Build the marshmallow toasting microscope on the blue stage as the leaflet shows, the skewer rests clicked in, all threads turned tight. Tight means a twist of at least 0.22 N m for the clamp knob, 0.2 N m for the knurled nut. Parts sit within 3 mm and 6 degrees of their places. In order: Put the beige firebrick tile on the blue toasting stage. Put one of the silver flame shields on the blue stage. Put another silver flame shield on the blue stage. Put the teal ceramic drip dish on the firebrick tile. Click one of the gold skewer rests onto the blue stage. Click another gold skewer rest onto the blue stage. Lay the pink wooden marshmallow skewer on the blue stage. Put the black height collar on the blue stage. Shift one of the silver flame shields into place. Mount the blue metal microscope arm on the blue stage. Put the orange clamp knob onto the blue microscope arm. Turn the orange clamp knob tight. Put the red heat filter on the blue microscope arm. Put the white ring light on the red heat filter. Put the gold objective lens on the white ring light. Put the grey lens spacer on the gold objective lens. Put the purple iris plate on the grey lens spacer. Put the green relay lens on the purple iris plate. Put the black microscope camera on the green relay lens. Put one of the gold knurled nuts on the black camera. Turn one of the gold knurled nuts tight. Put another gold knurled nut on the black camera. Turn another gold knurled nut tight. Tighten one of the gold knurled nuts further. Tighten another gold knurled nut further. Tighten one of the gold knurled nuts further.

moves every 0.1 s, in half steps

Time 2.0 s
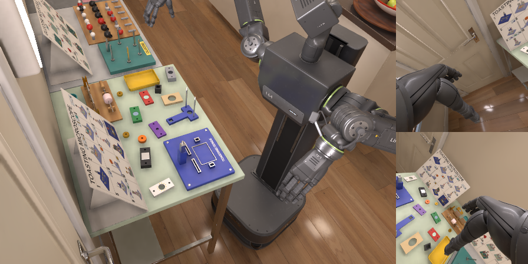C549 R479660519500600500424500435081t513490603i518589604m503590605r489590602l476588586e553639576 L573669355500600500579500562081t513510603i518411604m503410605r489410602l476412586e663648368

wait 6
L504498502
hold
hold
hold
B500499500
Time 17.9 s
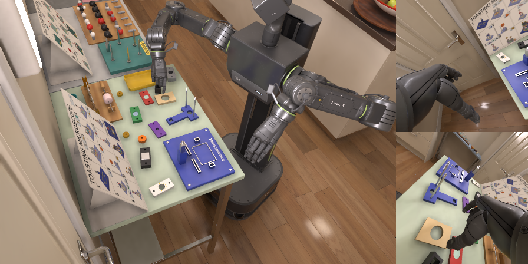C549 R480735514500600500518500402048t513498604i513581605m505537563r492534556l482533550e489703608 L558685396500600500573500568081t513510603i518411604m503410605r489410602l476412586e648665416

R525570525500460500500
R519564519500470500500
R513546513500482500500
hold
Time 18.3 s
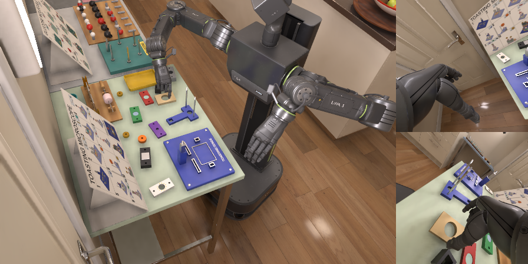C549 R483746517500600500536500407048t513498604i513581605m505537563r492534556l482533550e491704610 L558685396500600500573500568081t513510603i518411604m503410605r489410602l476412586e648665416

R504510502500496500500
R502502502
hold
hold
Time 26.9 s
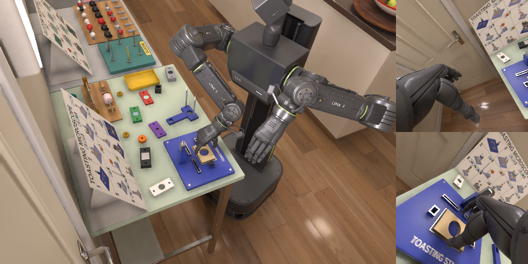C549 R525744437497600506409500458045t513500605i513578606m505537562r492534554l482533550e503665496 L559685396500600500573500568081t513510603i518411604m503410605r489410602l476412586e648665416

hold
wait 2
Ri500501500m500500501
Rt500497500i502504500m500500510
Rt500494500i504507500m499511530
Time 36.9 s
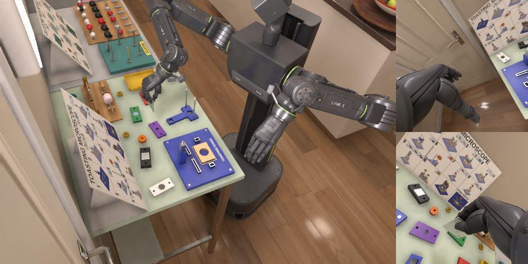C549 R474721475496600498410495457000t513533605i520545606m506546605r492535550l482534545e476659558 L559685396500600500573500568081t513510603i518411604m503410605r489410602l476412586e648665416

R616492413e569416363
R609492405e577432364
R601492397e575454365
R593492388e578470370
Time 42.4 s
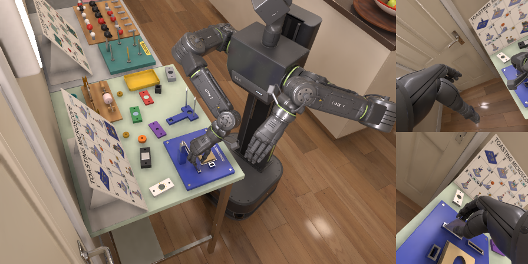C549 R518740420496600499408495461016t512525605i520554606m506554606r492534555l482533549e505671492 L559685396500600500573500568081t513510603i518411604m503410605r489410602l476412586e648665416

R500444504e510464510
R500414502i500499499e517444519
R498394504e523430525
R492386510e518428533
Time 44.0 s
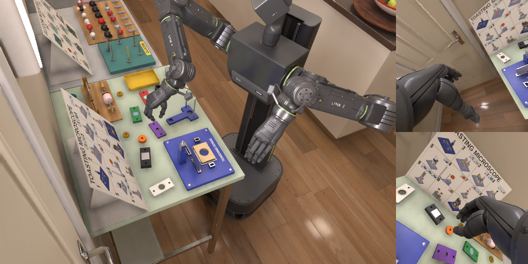C549 R476717452498600499409498459016t512525605i520553605m506554606r492534555l482533550e486648534 L559685396500600500573500568081t513510603i518411604m503410605r489410602l476412586e648665416

R390512591e439550603
R388512591
R388512591500500500500
R388512591e457570598
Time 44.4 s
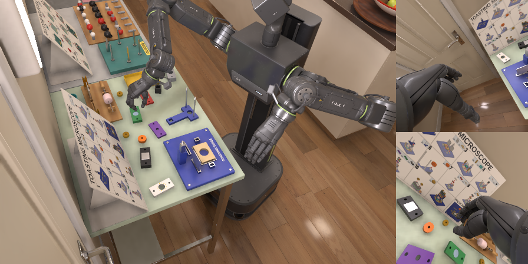C549 R458718466498600499409498459016t512525605i520553605m506554606r492534555l482533550e478656551 L559685396500600500573500568081t513510603i518411604m503410605r489410602l476412586e648665416

R388510591e463574594
R388510591502500500500e470578589
R388510591e480574581
R388512591500498498500
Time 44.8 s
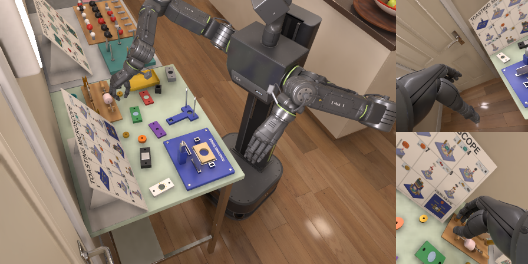C549 R440720480499600500409499459016t512525605i520553605m506554606r492534555l482533550e472668566 L559685396500600500573500568081t513510603i518411604m503410605r489410602l476412586e648665416

R388512589e493564566
R388510589
R388510591
R388510591
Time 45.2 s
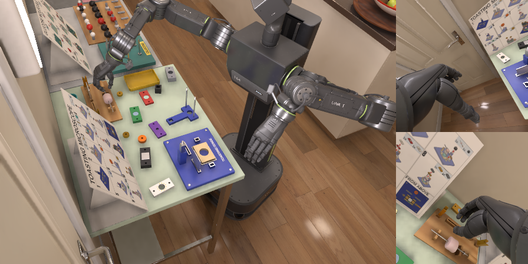C549 R422722494500600499409500458016t512525605i520553605m506554606r492534555l482533550e472677575 L558685396500600500573500568081t513510603i518411604m503410605r489410602l476412586e648665416

R390512589502500500500
R392518585
R402530579
R427546559e496518498
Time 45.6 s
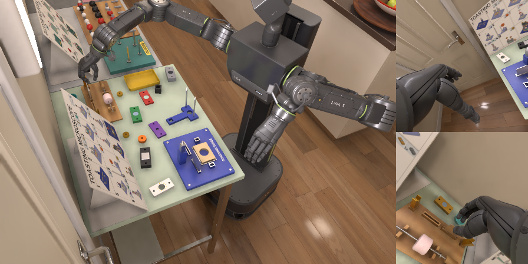C549 R405725508501600500409501458016t512525605i520553605m506554606r492534555l482533550e471682578 L558685396500600500573500568081t513510603i518411604m503410605r489410602l476412586e648665416

R456558538500500502500e494518496
R479546517e496508494
R494528506e498504496
Re500502498
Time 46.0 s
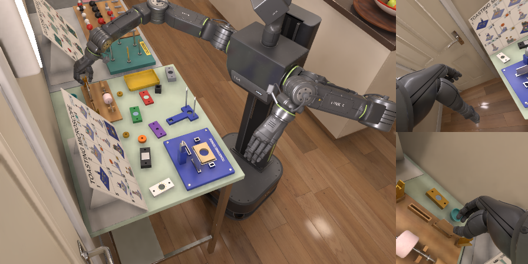C549 R399733513500600500409501458016t512525605i520553605m506554606r492534555l482533550e471684578 L558685396500600500573500568081t513510603i518411604m503410605r489410602l476412586e648665416

hold
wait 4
R504496500
R506496498
hold
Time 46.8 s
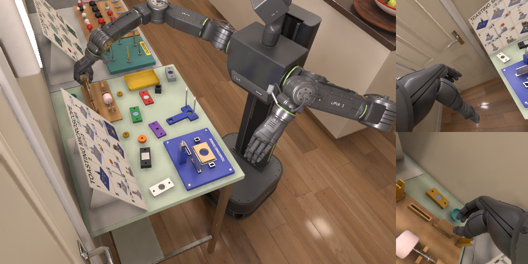C549 R399733513500600500409500458016t512525605i520553605m506554606r492534555l482533550e471684578 L558685396500600500573500568081t513510603i518411604m503410605r489410602l476412586e648665416

hold
hold
hold
R504518500498500502500
R504536500498498506500e498522506
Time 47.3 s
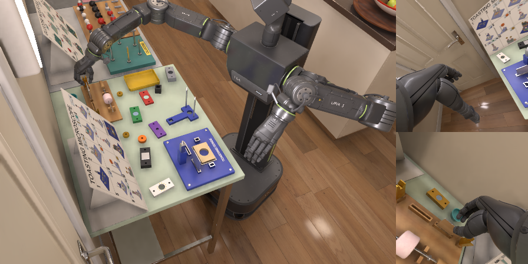C549 R399733512500600500409500458016t512525605i520553605m506554606r492534555l482533550e471684578 L558685396500600500573500568081t513510603i518411604m503410605r489410602l476412586e648665416

R504548500e498526506
R504548500
R502534500
hold
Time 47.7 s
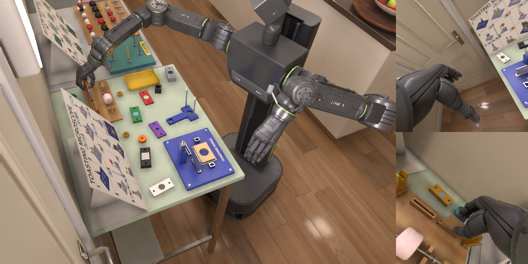C549 R399741512498600499410498457016t512525605i520553605m506554606r492534555l482533550e471688579 L558685396500600500573500568081t513510603i518411604m503410605r489410602l476412586e648665416

R502506500
hold
hold
hold
Rt500507500i500496501m500494500
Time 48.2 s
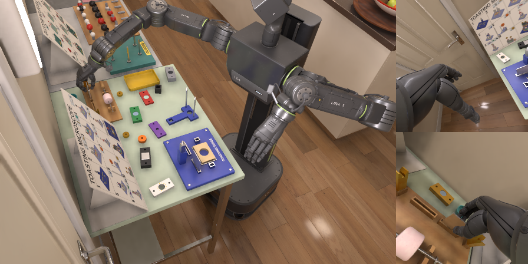C549 R399742512498600499410497457016t512525605i520553605m506554606r492534555l482533550e471688579 L558685396500600500573500568081t513510603i518411604m503410605r489410602l476412586e648665416

hold
Rt500507500i500495500m500494500
Rt500507499i500493499m500494499
Rt500506499i500493499m500494499
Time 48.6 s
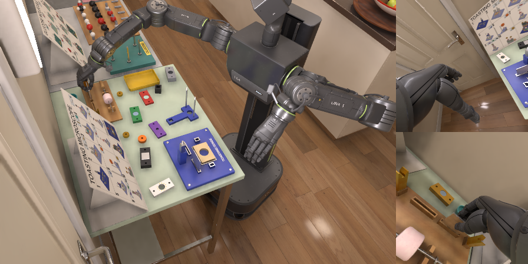C549 R399742512498600499410498457001t512533605i520546606m506546606r492534555l482533550e471688579 L558685396500600500573500568081t513510603i518411604m503410605r489410602l476412586e648665416

Rt500502500i500495500m500497500
Rt501507498i499499499m499498499
Rt501509496i499499498r500500498l501501498
R502494502t501511496i499497498m499496498
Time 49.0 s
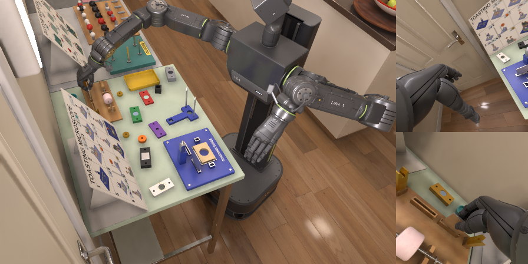C549 R399742512498600499410498457000t513534604i520546605m505546606r492534554l482533549e471688579 L558685396500600500573500568081t513510603i518411604m503410605r489410602l476412586e648665416

R502486502t501509498i499495499m500495498r500500497
R502474500m500494498l500500498
R502464500
R504450500t501509497r499500498l500500498
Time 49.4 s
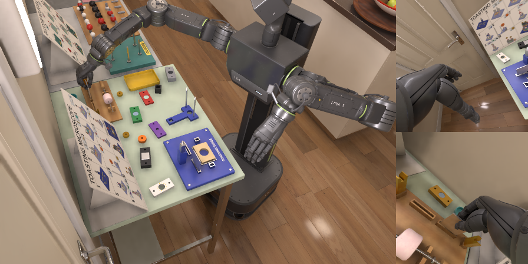C549 R399738512498600499410497457000t513534605i520546606m506545606r492534552l482533546e471687579 L558685396500600500573500568081t513510603i518411604m503410605r489410602l476412586e648665416

R506436498
R523426489
R549426470
R578442454r500501499l500501499
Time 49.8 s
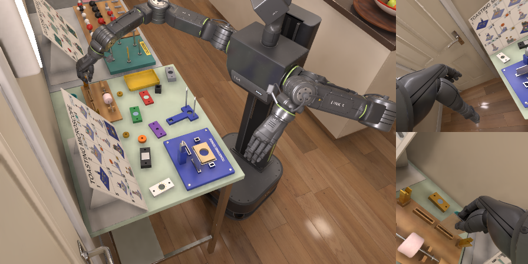C549 R403728509497600499410497457000t513534605i520546606m506545606r491534550l482534545e471685580 L558685396500600500573500568081t513510603i518411604m503410605r489410602l476412586e648665416

R601462439e504480500
R614480429e502480494
R622492426500500500500e499480486
R624496424e495478474
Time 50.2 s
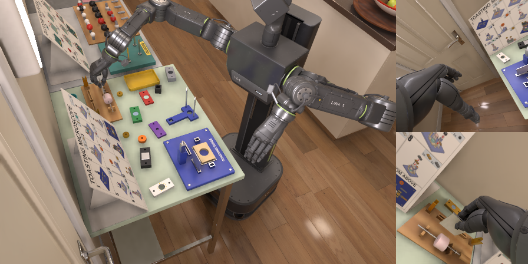C549 R420724498497600499410497457000t513534605i520546606m506545606r491534549l482535545e472682580 L558685396500600500573500568081t513510603i518411604m503410605r489410602l476412586e648665416

R624496424e494476466
R624498424498500500500e492474456
R626498424e491474443
R626500424e491470435
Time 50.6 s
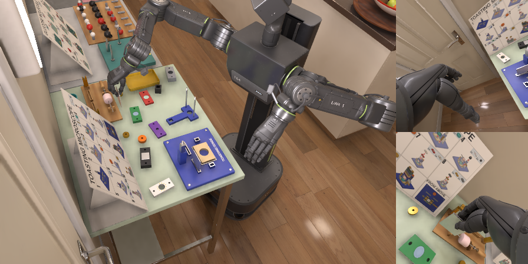C549 R440724486496600499410496458000t513534605i520546606m506545606r491534549l482535545e471678574 L558685396500600500573500568081t513510603i518411604m503410605r489410602l476412586e648665416

R626498426e498454424
R624498426e504440414
R624498426e515426405
R622498426e525420395
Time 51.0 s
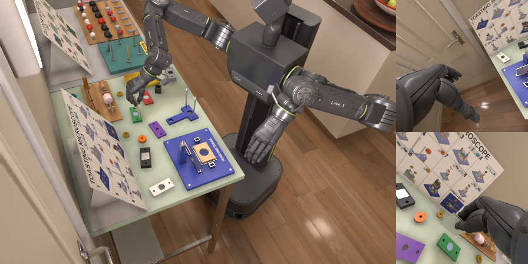C549 R459724474496600498410496457000t513534605i520546606m506545606r491534549l482535545e471670562 L558685396500600500573500568081t513510603i518411604m503410605r489410602l476412586e648665416

R622498426e535422390
R622498426e546424384
R622498428e554432382
R622496428e566434381
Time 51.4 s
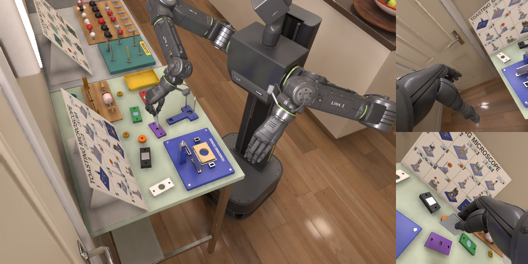C549 R478724461496600499410496457000t513534605i520546606m506545606r491534549l482535545e477657544 L559685396500600500573500568081t513510603i518411604m503410605r489410602l476412586e648665416

R622498428500500500500e574442383
R622498428e586446384
R622498428e593456388
R609502433e583474402
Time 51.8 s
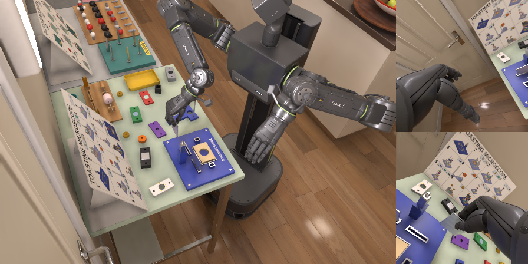C549 R497723449496600499410496458000t513534605i520546606m506545606r491534549l482535545e490648525 L559685396500600500573500568081t513510603i518411604m503410605r489410602l476412586e648665416

R591512446e564494419
R562516465
R535514484
R514506495
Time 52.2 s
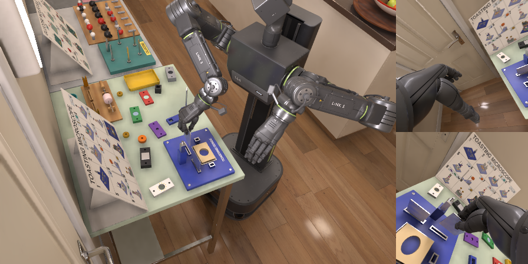C549 R507726443496600499410496458000t513534605i520546606m506545606r491534549l482535545e498647514 L559685396500600500573500568081t513510603i518411604m503410605r489410602l476412586e648665416

hold
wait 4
R498500504
hold
R498500504
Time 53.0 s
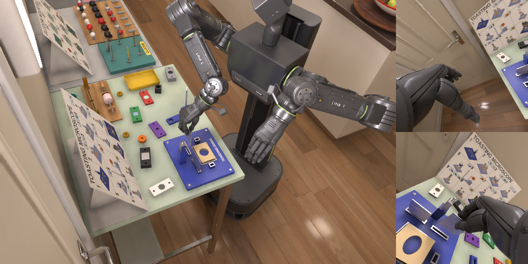C549 R507726443496600499410496457000t513534605i520546606m506545606r491534549l482535545e499648514 L559685396500600500573500568081t513510603i518411604m503410605r489410602l476412586e648665416

hold
hold
R500510504
R500522504500498500500
R500532504
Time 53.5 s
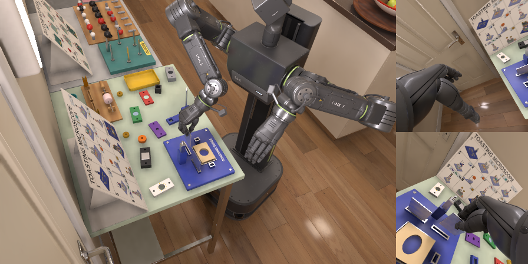C549 R507728443496600499410496457000t513534605i520546606m506545606r491534549l482535545e498648514 L559685396500600500573500568081t513510603i518411604m503410605r489410602l476412586e648665416

R498536504
R498536504500498500500
R500536504
R500534502
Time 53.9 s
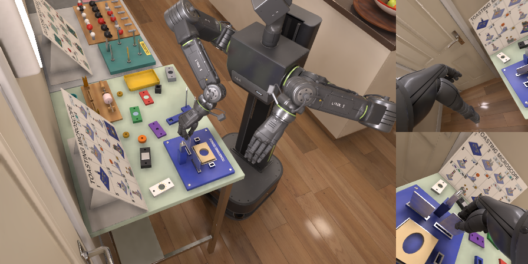C549 R507734443496600499410496456000t513534605i520546606m506545606r491534549l482535545e497651511 L559685396500600500573500568081t513510603i518411604m503410605r489410602l476412586e648665416

R500532502500498498500
R500528502e499512488
R500522504
R500520504
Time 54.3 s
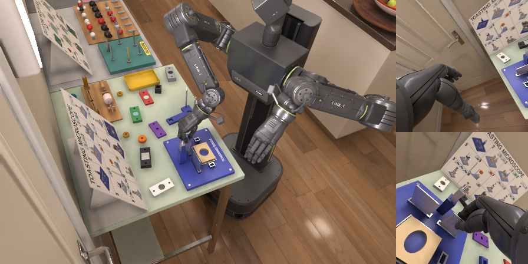C549 R507738443497600499411497455000t513534605i520546606m506545606r491534549l482535545e497653509 L559685396500600500573500568081t513510603i518411604m503410605r489410602l476412586e648665416

R500518504
hold
hold
hold
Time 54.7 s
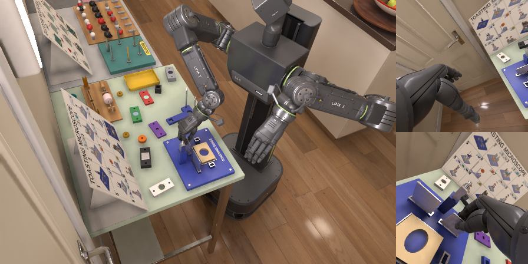C549 R507740443497600499411497455000t513534605i520546606m506545606r491534549l482535545e497654508 L559685396500600500573500568081t513510603i518411604m503410605r489410602l476412586e648665416

hold
Rt500504499i500497499m500498499
Rt499500500i500499500m500499500
Rt500499500i500501500m500501500
Rt500499500i499502500m500502500
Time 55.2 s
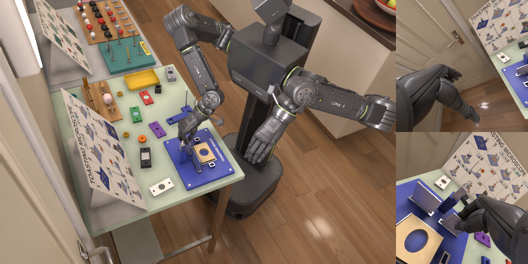C549 R507740443497600499411497455001t512532606i520546606m506546606r491534549l482535545e497654508 L559685396500600500573500568081t513510603i518411604m503410605r489410602l476412586e648665416

Rt500498500i500503500m500503500
Rt500497500i500503500m500503500
Rt500493499i500507499m500507499r500500502l500499502
Rt500495499i500505499m500505499r500499503l500499503
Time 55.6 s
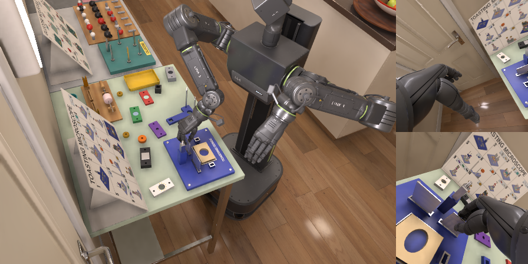C549 R507741444497600499411497455008t512529605i520550606m506550606r492534550l482534545e497654508 L559685396500600500573500568081t513510603i518411604m503410605r489410602l476412586e648665416

Rr500498503
Rr500499503l500500502
R500490502i500499500
R500476502i500499500l500500501
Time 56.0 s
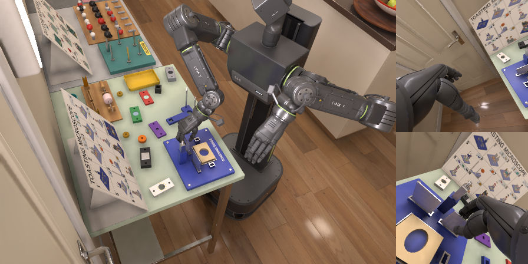C549 R507740443497600499411497455015t512526605i520553605m506553605r492533554l482534548e497654509 L559685396500600500573500568081t513510603i518411604m503410605r489410602l476412586e648665416

R500464502r500501501l500500501
R500456504
R500462504r500501501
Rr500500501l501500501
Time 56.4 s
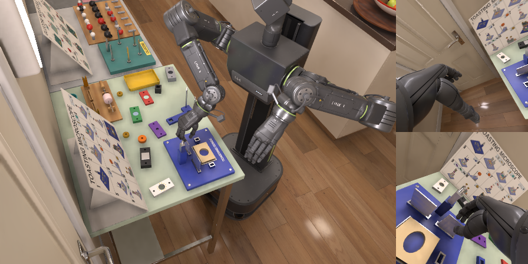C549 R507735444497600499411497455014t512526605i520552605m506553605r492534555l481534549e497652511 L559685396500600500573500568081t513510603i518411604m503410605r489410602l476412586e648665416

R500488502
hold
Rl500499500
Rm500499500
hold
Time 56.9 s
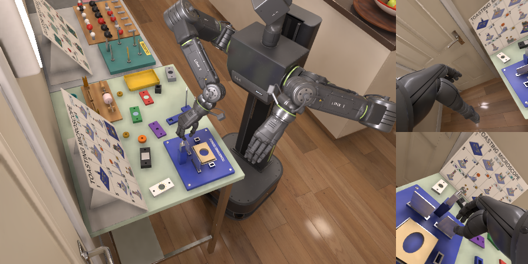C549 R507733443497600499411497455014t512526605i520552605m506553605r492534556l482533550e497651512 L559685396500600500573500568081t513510603i518411604m503410605r489410602l476412586e648665416

Rt500499500i500502501
Rt500492501i499511502m499494495
Rt500479502i498524502m499485480
Rt500470500i495530499m499484466
Rt500472497i495524496m501492466
